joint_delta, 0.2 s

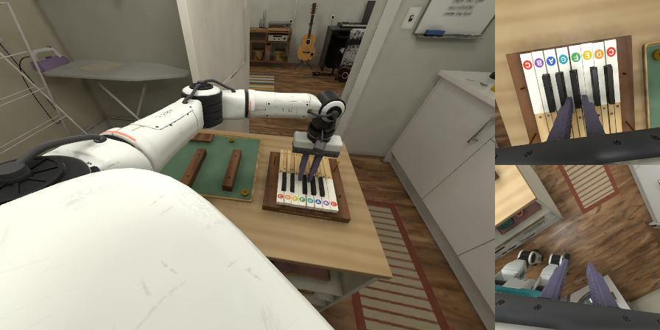R joints 88 70 -58 130 -70 113 -116, 310 -290 1075, 0 0 -100, -1 -100 0, 40. L joints 81 37 -86 75 -97 87 -104, 554 244 881, 0 0 -100, -61 79 0, 20. Torso joints 376. Base. Head 48 44. Camera 125 61 1349, 48 53 -70, 75 -67 0

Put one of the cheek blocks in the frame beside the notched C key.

L500500500500500500500505 B500500500
